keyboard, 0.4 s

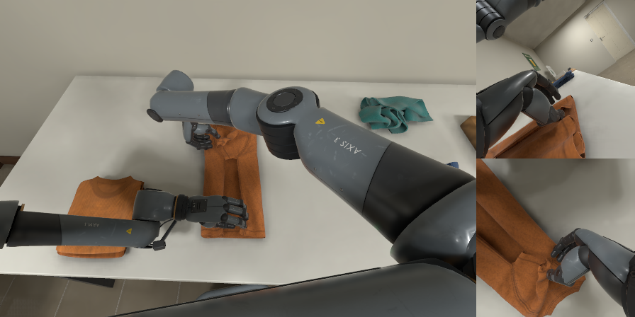R -85 601 478, 71 68 17, -66 73 -16, 26, tips 16 26 123, 25 68 124, 6 68 124, -15 69 121. L -4 603 198, 66 75 -2, -75 66 0, 22, tips 17 -27 124, 25 -66 124, 6 -66 125, -14 -67 121. Base. Head -9 56. Camera 1441, 0 83 56, 100 0 0

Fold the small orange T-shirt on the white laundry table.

R> a17 r11 w1 k2 e1 j7 z4 thumb 0 -2 0 middle 0 2 0 ring 0 2 0 L> a22 r8 j6 z5 thumb 0 2 0 index 0 -1 0 middle 0 -2 0 ring 0 -2 0
